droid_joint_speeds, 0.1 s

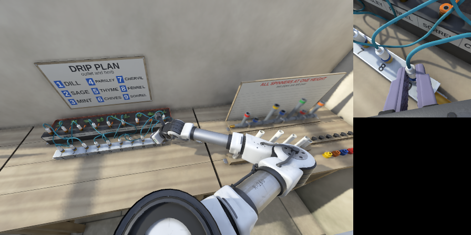R joints 77 86 -107 131 -117 38 -162, 684 45 77, 48 49 -73, 71 -70 -1, 12. Torso joints 666. Base. Head -9 46. Camera 249 -12 658, 68 -11 -72, -15 -99 0

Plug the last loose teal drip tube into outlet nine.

[-0.15, 0.15, -0.26, -0.10, -0.21, -0.25, 0.22, 1.00, 0.002, 0.000, 0.000, 0.00, 0.00, 0.00]
